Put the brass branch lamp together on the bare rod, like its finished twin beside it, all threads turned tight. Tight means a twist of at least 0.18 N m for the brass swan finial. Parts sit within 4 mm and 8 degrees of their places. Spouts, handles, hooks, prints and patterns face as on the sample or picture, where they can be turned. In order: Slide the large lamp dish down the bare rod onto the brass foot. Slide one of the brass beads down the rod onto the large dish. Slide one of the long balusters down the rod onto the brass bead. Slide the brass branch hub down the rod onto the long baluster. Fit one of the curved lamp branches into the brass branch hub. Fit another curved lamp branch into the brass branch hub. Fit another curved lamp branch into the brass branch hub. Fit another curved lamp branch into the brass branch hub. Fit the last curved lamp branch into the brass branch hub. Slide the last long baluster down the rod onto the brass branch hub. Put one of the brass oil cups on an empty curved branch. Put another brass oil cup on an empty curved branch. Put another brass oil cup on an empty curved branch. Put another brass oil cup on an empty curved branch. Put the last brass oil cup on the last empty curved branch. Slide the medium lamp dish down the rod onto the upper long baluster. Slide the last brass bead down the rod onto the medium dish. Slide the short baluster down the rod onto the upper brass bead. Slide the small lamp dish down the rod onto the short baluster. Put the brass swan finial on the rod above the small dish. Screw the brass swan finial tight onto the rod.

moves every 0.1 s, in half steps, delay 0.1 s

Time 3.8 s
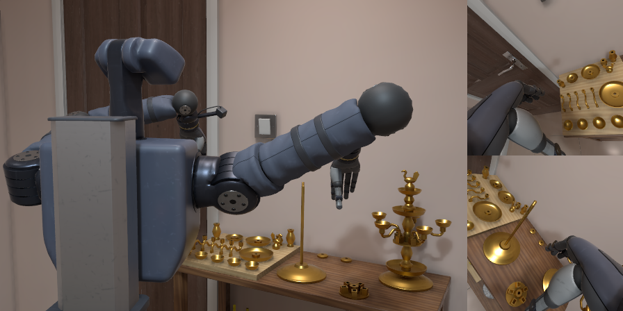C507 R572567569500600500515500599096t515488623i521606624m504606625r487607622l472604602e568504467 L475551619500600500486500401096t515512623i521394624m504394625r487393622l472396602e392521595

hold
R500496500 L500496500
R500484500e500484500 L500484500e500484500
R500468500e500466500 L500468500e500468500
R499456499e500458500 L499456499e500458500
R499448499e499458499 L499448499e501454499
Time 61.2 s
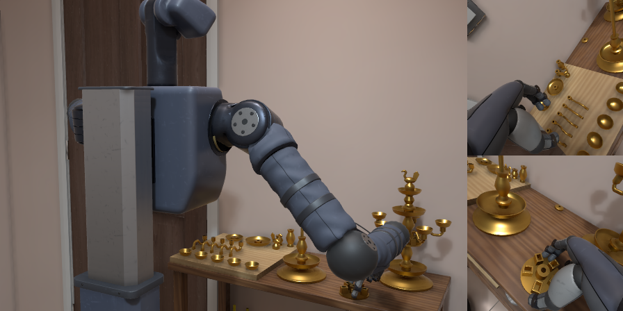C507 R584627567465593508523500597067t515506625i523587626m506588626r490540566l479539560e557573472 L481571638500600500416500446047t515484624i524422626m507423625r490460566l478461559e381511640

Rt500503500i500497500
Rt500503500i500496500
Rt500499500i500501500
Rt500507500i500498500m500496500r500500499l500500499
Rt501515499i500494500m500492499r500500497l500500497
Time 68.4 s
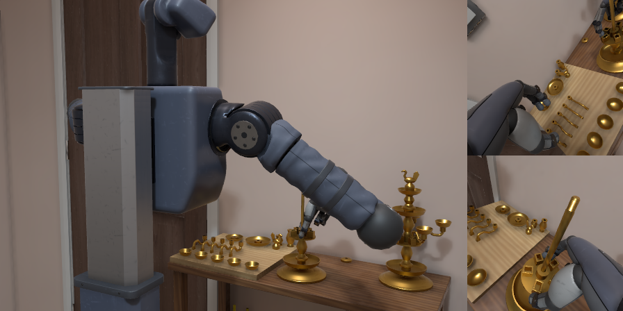C507 R554597602461592509522500598069t515506624i522589626m507591625r490542557l478541551e577565495 L481571638500600500416500446047t515484624i524422626m507423625r490460566l478461559e381511640

Rr500499506l500499503
Rt500499500l500500502
R500494500r500499505l500500502
R500486500r500500502
R501478501500502500500r500500502l501500502
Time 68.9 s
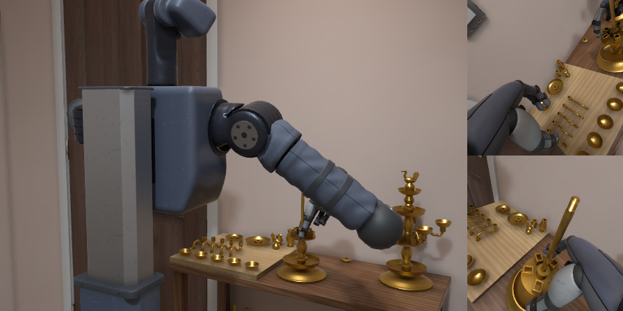C507 R554597602461592509522500598086t515496624i523597626m506597625r490540564l478539556e577565495 L481571638500600500416500446047t515484624i524422626m507423625r490460566l478461559e381511640

R506472503501506501500r500500501
R510476504501508501500l500500502
R511486506500510503500
R510494504500508503500l500500501
hold
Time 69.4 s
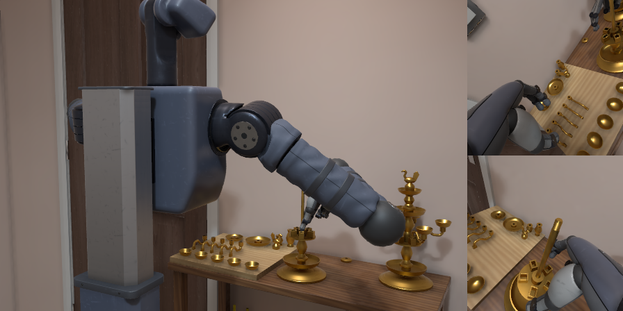C507 R556591603461591511528500596086t515496624i523597626m506597625r490540566l478539559e578564496 L481571638500600500416500446047t515484624i524422626m507423625r490460566l478461559e381511640

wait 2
Rm500499500
Rt500498500i498503500m499486498
Rt500495499i495506499m499460483
Rt500493499i493507498m499454464
Rt500494499i494505498m501467454
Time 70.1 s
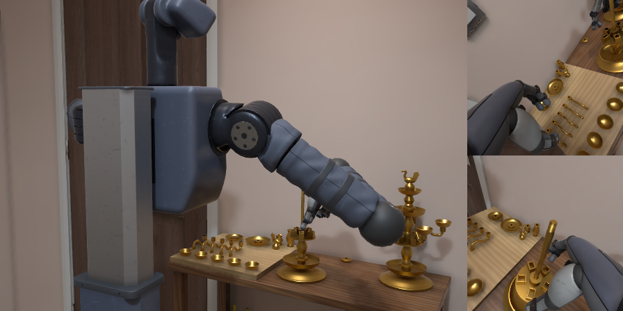C507 R556591604460591512529500596080t515494624i521601625m505577621r490540566l479539559e578564496 L481571638500600500416500446047t515484624i524422626m507423625r490460566l478461559e381511640

Ri497502499m500487469
Ri499501500m501497487
Rm501499496
hold
Ri500499500m500500499
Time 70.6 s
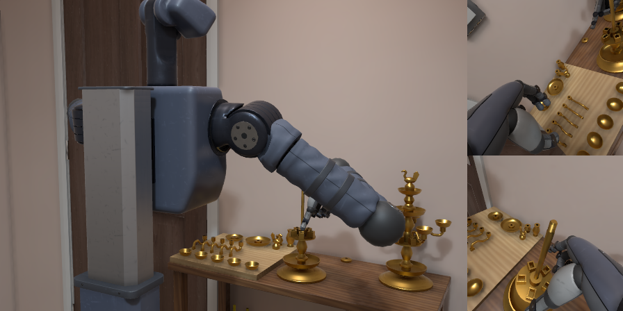C507 R556591604460591512529500596071t515488623i515606624m506544575r490540566l479539559e578564496 L481571638500600500416500446047t515484624i524422626m507423625r490460566l478461559e381511640

R503498503500502500500
R508498506501506501500t501502501i500498501
R514498509500510503500i500502500
R520496511500512503500t500501500i499500500
R523496514503512503500t500506502i500493502m500500499r500500499
